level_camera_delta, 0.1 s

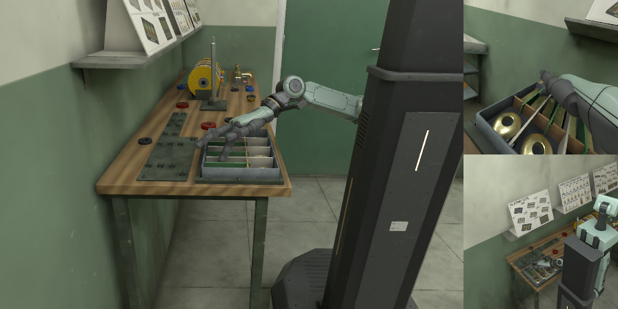R 36 385 787, -15 91 -39, -93 -26 -26, 9, tips 69 124 88, 30 120 151, 6 184 122, -23 174 117. Base. Camera 407, 1 43 90, 100 -2 0

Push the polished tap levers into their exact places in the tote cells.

R501511495500500500501t500500500i500502499r500499500 B500500500
